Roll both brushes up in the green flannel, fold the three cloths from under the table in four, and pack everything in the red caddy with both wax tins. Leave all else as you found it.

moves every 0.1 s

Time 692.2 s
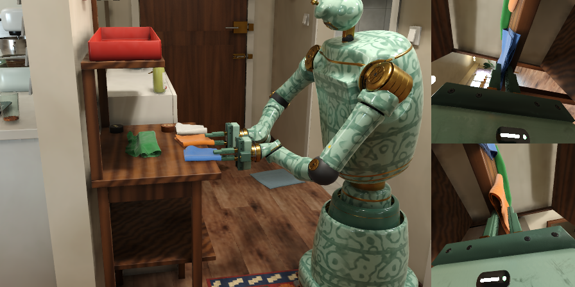C519 R487638670402500481500400500005e569616743 L497639625402500481500600500005e581631570

L500500500500500501500
hold
hold
hold
R500497500 L500497500500500499500
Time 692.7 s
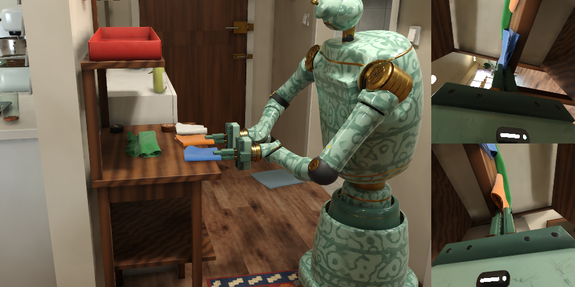C519 R487638670402500481500400500004e569616743 L497639625402500481500600500005e581631570

R500494500501500499500 L499494500
R499491500501500498500 L499491500501500498500
R499489500501500498500 L499489500501500498500
R499488500501500498500 L498487499500500498500
R499488500500500497500 L498487499500500498500
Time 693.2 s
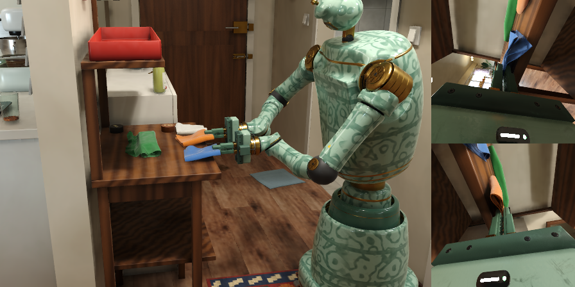C519 R487632670402504481496400499004e568614744 L496633625402504481504600501005e580630569

R498487499500500497500 L499487500501500497500
R498487499501500498500 L499487500501500497500
R499488500501500498500 L499488500500500498500
R499489500501500497500 L499489500500499498500
R499490500 L499490500500499498500
